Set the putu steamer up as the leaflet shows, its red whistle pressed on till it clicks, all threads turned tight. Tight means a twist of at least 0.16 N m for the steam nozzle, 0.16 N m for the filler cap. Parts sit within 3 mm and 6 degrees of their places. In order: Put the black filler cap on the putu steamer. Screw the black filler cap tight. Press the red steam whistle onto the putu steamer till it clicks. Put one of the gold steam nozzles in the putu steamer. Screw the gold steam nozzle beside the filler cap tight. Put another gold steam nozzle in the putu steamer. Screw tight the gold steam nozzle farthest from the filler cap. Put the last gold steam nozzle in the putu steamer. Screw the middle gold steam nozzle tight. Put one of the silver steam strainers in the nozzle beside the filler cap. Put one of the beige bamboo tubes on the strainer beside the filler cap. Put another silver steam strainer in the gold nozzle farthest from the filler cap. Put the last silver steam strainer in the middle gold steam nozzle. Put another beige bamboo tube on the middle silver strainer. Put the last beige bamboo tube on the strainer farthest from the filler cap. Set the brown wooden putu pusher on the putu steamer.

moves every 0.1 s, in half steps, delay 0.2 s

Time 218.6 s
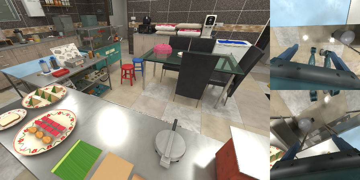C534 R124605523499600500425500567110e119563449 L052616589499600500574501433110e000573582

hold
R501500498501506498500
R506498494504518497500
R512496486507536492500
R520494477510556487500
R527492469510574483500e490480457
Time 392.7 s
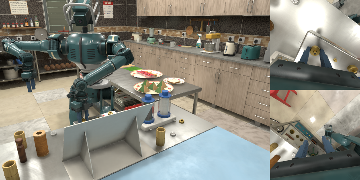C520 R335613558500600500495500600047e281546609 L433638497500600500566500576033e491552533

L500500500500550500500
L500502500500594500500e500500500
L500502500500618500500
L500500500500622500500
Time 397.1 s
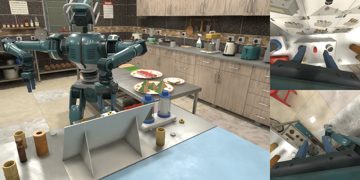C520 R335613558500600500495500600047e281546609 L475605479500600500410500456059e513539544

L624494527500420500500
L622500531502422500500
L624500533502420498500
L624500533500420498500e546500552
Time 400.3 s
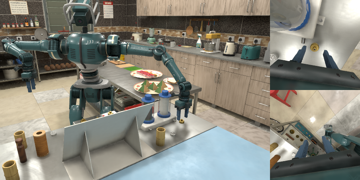C520 R335613558500600500495500600047e281546609 L581657538500600501583500555059e546557586

L500508500
hold
hold
L500500500500500500460
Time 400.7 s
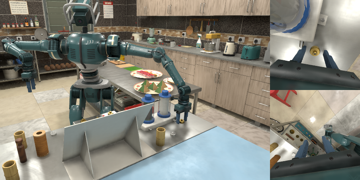C520 R335613558500600500495500600047e281546609 L581661538500600500583500555059e545559584

hold
hold
hold
hold
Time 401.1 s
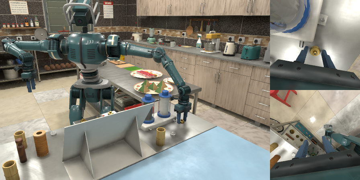C520 R335613558500600500495500600047e281546609 L581661538500600500583500555037e545559584

hold
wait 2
L500482500
L500460500
L500426500500494500500
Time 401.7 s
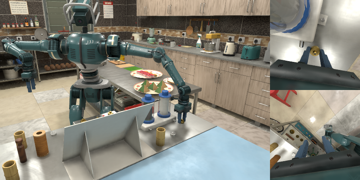C520 R335613558500600500495500600047e281546609 L581660538500600501583500555032e545558585

L500396500500490502500
L500378502500484502500
L500372502500482500500
L500370502500480500500
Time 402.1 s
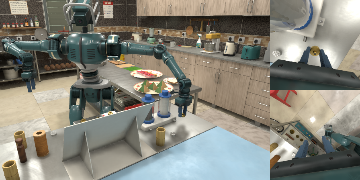C520 R335613558500600500495500600047e281546609 L581643538500600500581500559032e549553598

L496370500502480502500
L480378494502478502500
L458392482502478502500
L424430468500478500500
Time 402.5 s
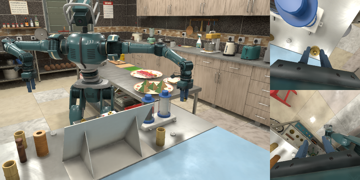C520 R335613558500600500495500600047e281546609 L581615538500600500571500570032e549552606

L394468454500478500500
L378492449502480502500
L376498447502482502500
L376500449500482502500
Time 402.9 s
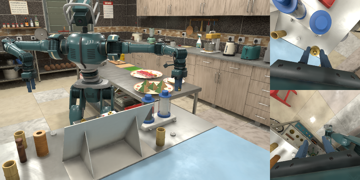C520 R335613558500600500495500600047e281546609 L563603531501600500558500581032e549551603

L378500449500480502500
L378500449500480502500
L378502449500480502500e482488430
L380500451500480502500e478484426
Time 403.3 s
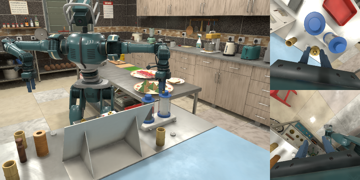C520 R335613558500600500495500600047e281546609 L537602520501600500546500589032e548550592

L380500451500482502500e470484420
L378510459500482500500
L376518469500480500500
L376534483500480500500
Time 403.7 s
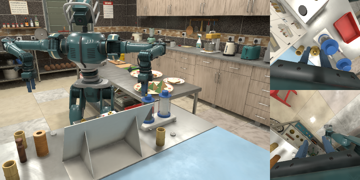C520 R335613558500600500495500600047e281546609 L512603509500600500534500594032e542547575

L380548495500480502500
L382554503498480502500e458510440
L382554505498480500500e450508438
L382556507500480500500
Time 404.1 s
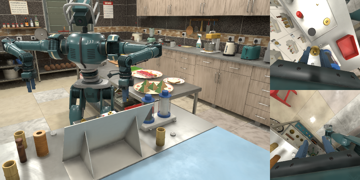C520 R335613558500600500495500600047e281546609 L485611506500600501519499598032e533548561

L384556506500480502500
L388552504500482502500
L396548504500484500500
L420536504500486500500
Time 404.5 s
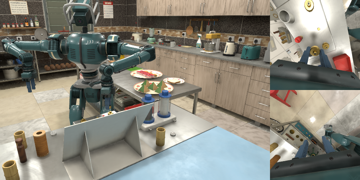C520 R335613558500600500495500600047e281546609 L461623508500600500505500600032e519553547

L450522502
L478510502500496502500
hold
hold
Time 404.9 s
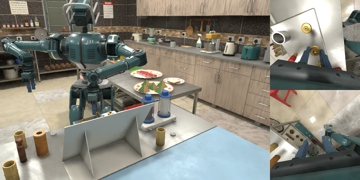C520 R335613558500600500495500600047e281546609 L446630508500600500497500600032e510556541

hold
L514508502
L528518502
L526524502
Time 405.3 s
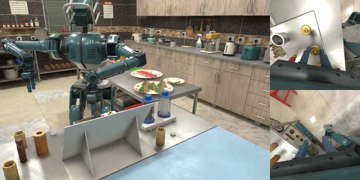C520 R335613558500600500495500600047e281546609 L446630508500600500496500600032e511557542

L514522502
L506520500
L502518500
L500512500
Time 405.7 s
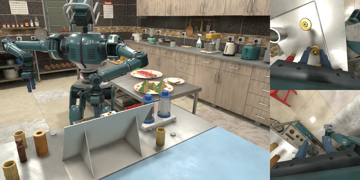C520 R335613558500600500495500600047e281546609 L450635509500600501496499600032e513559543

hold
hold
L502506500498550500500e498492498
L500506500498600500500
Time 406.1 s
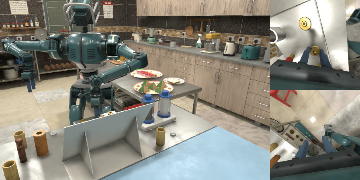C520 R335613558500600500495500600047e281546609 L450636509500600501496499600032e513559543

L500506500498620500500
L500506500498622500500
L500506500498624500500
L500506500498624500500e496490496
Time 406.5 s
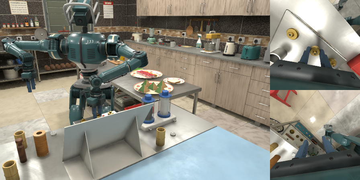C520 R335613558500600500495500600047e281546609 L450636509500600500568500573032e512558543

L500506498500624500500
L500506498500624500500
L500506498498624500500
L500506498498622500500
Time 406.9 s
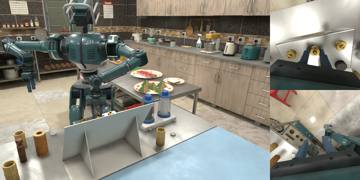C520 R335613558500600500495500600047e281547609 L450636509500600501600500491032e512556542

L500506498498624500500e494492496
L500506498500624500500
L500506498498624498500
L500506498498624500500
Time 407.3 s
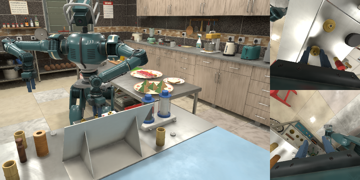C520 R335613558500600500495500600047e281546609 L450636509500600500556500417032e512555542

L500506498500624500500
L500504500500624500500
L500504500500624500500e494492496
L500504500498624500500
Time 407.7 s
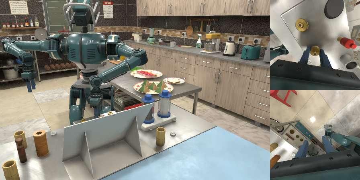C520 R335613558500600500495500600047e281546609 L450637509500600500470500405032e512554542

L500504500498624500500
L500504500500624500500
L500504500500624500500
L500504500500622498500e494494496
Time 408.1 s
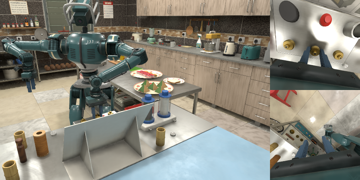C520 R335613558500600500495500600047e281546609 L450637509500600500406500465032e511553542

L500504500500624498500
L500504500498616500500
L500504500498574500500
hold
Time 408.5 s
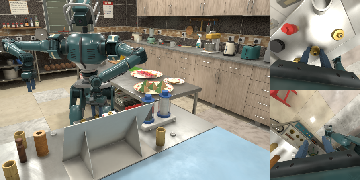C520 R335613558500600500495500600047e281546609 L450637509500600500413500549032e511552542

hold
hold
L500504500500502500510
L500504500500502500509
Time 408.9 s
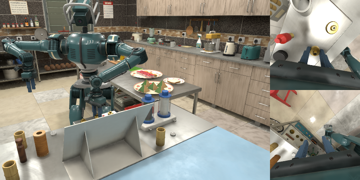C520 R335613558500600500495500600047e281546609 L450637509499600500420500559032e511552542

L500502500500500498500
hold
L500498498500474500500
L500496498500430502500
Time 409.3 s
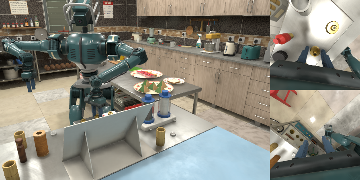C520 R335613558500600500495500600047e281546609 L450637509500600500420500560041e511553542

L500496500500398500500e500498500
L500498502500388500500
L500500500500386500500
L500502500500386502500e500502500
